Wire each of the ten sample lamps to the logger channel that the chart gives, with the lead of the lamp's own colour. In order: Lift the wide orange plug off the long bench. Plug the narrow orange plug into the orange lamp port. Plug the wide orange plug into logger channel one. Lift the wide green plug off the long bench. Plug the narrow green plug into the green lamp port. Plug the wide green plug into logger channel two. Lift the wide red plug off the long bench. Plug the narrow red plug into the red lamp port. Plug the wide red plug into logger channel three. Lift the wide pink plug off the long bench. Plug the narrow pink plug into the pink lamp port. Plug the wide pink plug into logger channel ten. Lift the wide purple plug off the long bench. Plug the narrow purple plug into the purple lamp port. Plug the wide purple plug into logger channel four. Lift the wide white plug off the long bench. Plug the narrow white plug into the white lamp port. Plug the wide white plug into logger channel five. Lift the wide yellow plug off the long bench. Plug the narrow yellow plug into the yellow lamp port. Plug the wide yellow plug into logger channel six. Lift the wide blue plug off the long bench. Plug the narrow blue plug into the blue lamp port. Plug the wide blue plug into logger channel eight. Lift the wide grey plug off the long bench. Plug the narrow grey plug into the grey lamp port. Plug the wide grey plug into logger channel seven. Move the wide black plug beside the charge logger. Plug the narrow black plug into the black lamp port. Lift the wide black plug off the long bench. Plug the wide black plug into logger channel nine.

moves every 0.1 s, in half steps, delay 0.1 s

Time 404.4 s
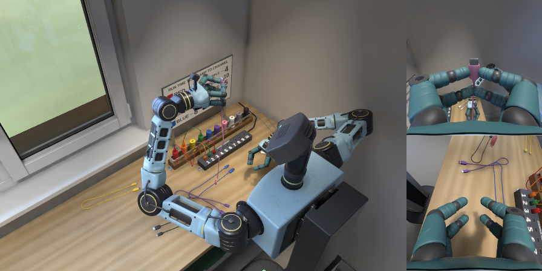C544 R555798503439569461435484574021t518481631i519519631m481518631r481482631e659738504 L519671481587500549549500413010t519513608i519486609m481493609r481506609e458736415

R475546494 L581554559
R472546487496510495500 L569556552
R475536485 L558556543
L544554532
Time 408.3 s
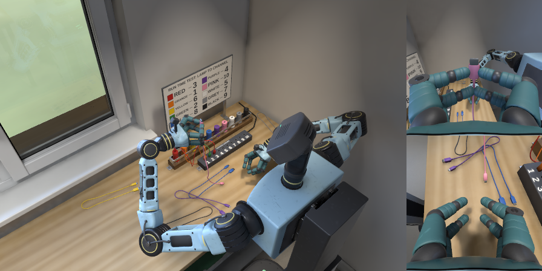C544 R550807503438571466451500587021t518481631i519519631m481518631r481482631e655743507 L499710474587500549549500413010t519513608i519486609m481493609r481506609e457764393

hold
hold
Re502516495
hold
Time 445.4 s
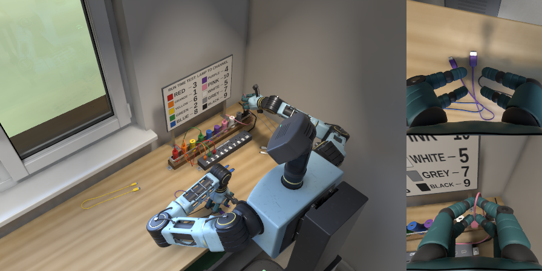C544 R552773588454547575585500552000t518497631i519507632m481508631r481492631e641765509 L514816459500600500432500426020t519518609i519482609m481482609r481518609e461767403

hold
R505500502502498499500
R512504506503496501500
R525508515504492503500
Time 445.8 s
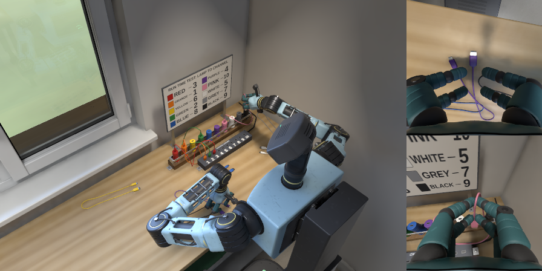C544 R552773589454547575585500552000t518497631i519507632m481508631r481492631e641765509 L514816459500600500432500426020t519518609i519482609m481482609r481518609e461767403

R535514523506488504500e536474492
R546522531507484506500
R549526534510482506500
R548534531511484508500
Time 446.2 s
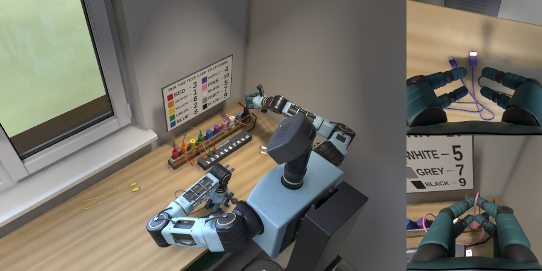C544 R557776593448544573582500558000t518497631i519507632m481508631r481492631e646762508 L514816459500600500432500426020t519518609i519482609m481482609r481518609e461767403

R541542521513488509500
R530552508515494513500
R521560499518498514500
R515566490516500515500
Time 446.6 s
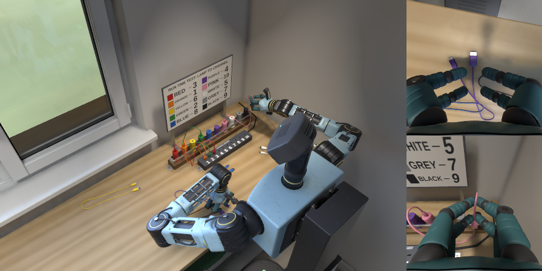C544 R563782596441536573578500563000t518497631i519507632m481508631r481492631e652760505 L514816459500600500432500426020t519518609i519482609m481482609r481518609e461767403

R511564486515500513500
R505556478514502511500
R495544467511502508500
R484530457507502506500
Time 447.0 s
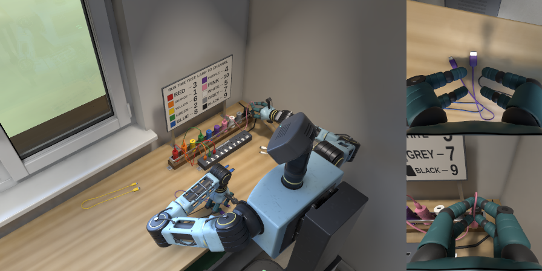C544 R564792594439525575578501563000t518497631i519507632m481508631r481492631e651770498 L514816459500600500432500426020t519518609i519482609m481482609r481518609e461767403

R475518448
R471510443503500501500
R467504440
R468502442e488534466
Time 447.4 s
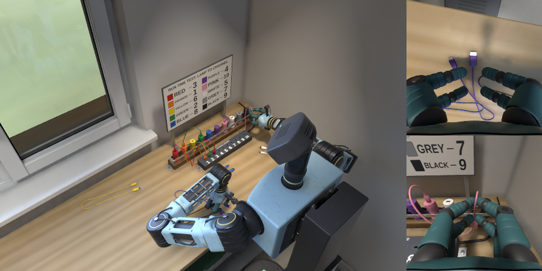C544 R561795587439523576578500563000t518497631i519507632m481508631r481492631e648780491 L514816459500600500432500426020t519518609i519482609m481482609r481518609e461767403

R469500444e486530467
R472500445e487528468
R473500447e486528467
R473498448e485526469
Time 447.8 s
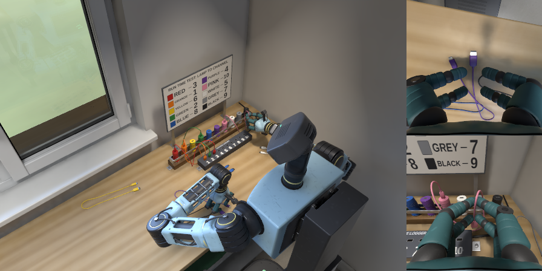C544 R556796578439523576578500563000t518497631i519507632m481508631r481492631e646785485 L514816459500600500432500426020t519518609i519482609m481482609r481518609e461767403

R477498456e487522473
R481498465e488516479
R488498475e491512486
Re495506494
